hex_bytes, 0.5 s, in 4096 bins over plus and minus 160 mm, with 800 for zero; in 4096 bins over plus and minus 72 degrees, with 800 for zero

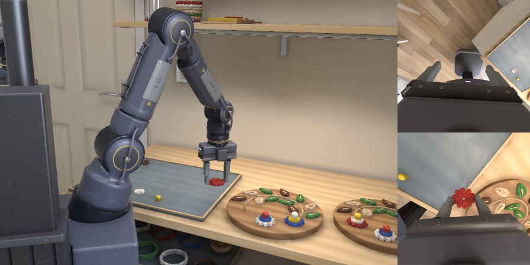R 65 496 1164, 0 100 0, 95 0 32, 54. L -593 291 1271, 0 100 0, 97 0 23, 110. Base. Camera 582, 0 28 96, 100 -2 0

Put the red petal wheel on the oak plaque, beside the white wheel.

2FDA1C86E8018096ED8D37FC8027FE800800800000800800800
